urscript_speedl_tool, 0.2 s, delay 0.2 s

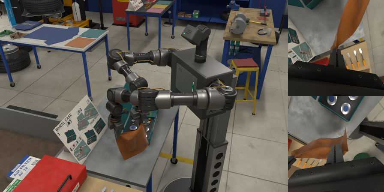R -40 1067 1319, 0 100 0, 86 0 51, 3. L -177 1072 1226, 0 100 1, 56 0 -83, 2. Base. Camera 2168, -1 54 84, 100 2 0

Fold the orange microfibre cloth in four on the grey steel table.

speedl(in_tool([0.000, -0.009, -0.001, 0.00, 0.00, 0.70]), a=5) # right
rq_move(255) # right
speedl(in_tool([-0.003, 0.001, 0.004, 0.00, 0.00, 0.00]), a=5) # left
rq_move(242) # left
set_base([0.000, 0.000, 0.00])
